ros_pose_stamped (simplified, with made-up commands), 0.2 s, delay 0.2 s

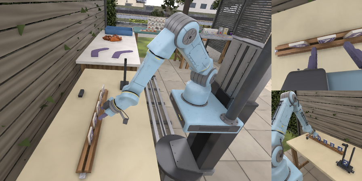R 621 195 100, 71 0 -70, -1 -100 0, 66. Camera 513 711 596, -8 -84 -54, -100 5 8
pose: {position: {x: 0.6207, y: 0.1950, z: 0.0999}, orientation: {x: -0.923, y: 0.006, z: -0.385, w: 0.000}}
gripper: {position: 0.0659}

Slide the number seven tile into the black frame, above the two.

pose: {position: {x: 0.6424, y: 0.1906, z: 0.0718}, orientation: {x: -0.923, y: 0.003, z: -0.385, w: 0.001}}
gripper: {position: 0.0660}
